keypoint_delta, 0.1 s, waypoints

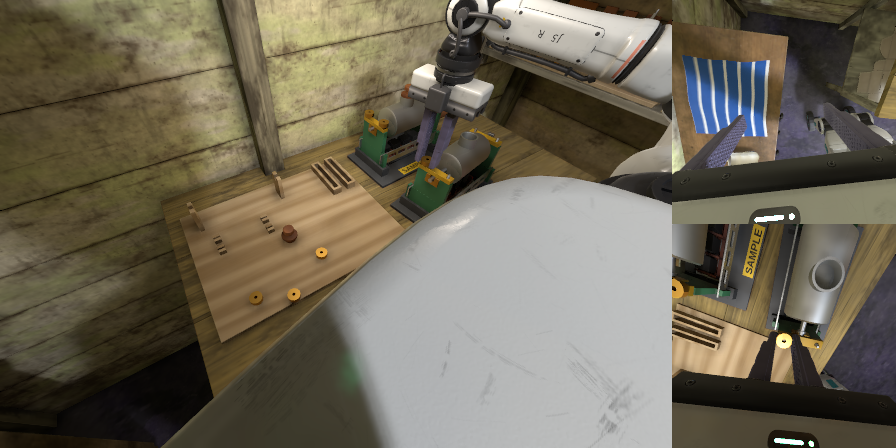R 196 365 489, 0 100 0, 71 0 -70, 24. L -561 232 -88, 0 100 0, 69 0 72, 128. Base. Head -46 50. Camera 527, 0 77 64, 100 0 0

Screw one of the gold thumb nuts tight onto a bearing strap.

R499499500529500508474500493 L500500500 B500500500 E502500
